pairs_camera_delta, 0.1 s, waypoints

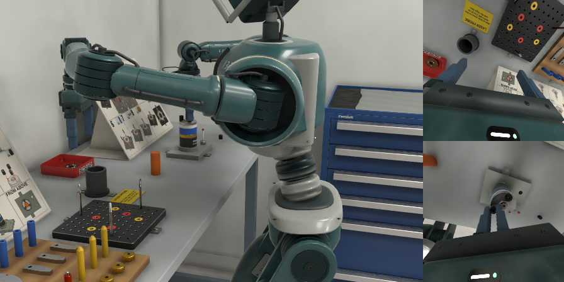R -71 -79 1824, 0 96 29, -23 -28 93, 12. L -319 -12 1396, -1 96 28, -10 28 -95, 110. Base. Camera 570, 1 -96 -28

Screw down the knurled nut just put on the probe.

R: position x=+0 y=+0 z=+0 rotation rx=+0.2 ry=+27.3 rz=+8.4 grip=-12 | L: position x=+0 y=+0 z=+0 | base forward=+1 left=+1 turn_left=+0.0
